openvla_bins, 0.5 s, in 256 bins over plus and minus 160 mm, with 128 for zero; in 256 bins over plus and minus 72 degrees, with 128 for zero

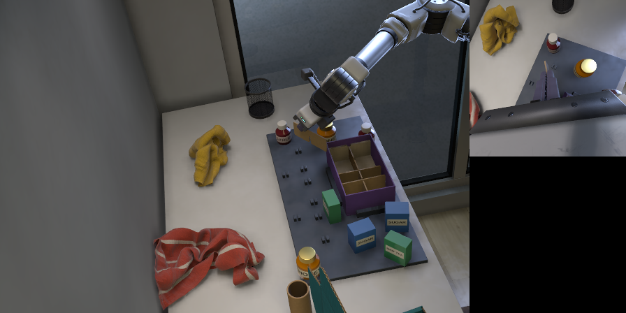R 178 -81 1502, -26 35 90, 74 -53 41, 1. Base. Camera 1094, -16 -74 -65

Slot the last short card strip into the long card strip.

173 135 97 119 86 92 0 128 128 128
